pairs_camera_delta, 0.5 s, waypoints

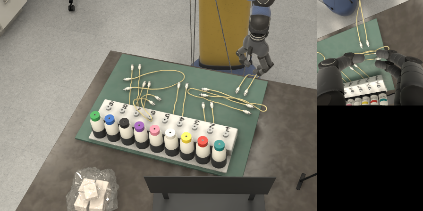R 398 -158 1867, 6 62 78, 74 50 -45, 26, tips 0 -25 159, 15 23 160, -15 23 160. Base. Camera 1548, -8 -64 -77

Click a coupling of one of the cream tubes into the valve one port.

position x=-11 y=+45 z=+30 rotation rx=-0.2 ry=+0.9 rz=+1.3 grip=-1 thumb thumb_x=+0 thumb_y=+0 thumb_z=+0 index index_x=+0 index_y=+0 index_z=+0 middle middle_x=+0 middle_y=+0 middle_z=+0 | base forward=+0 left=+0 turn_left=+0.0
